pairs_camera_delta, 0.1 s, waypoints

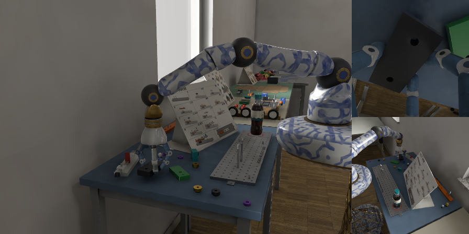R -72 174 1021, 1 97 24, 88 10 -46, 48, tips 0 -44 147, 20 16 144, -20 16 144. Base. Camera 445, -2 -97 -24

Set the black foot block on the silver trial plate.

position x=+76 y=-43 z=+4 rotation rx=+0.6 ry=+44.3 rz=+11.2 grip=-15 thumb thumb_x=+0 thumb_y=+20 thumb_z=-5 index index_x=-7 index_y=-9 index_z=-5 middle middle_x=+8 middle_y=-10 middle_z=-5 | base forward=+0 left=+0 turn_left=+0.0
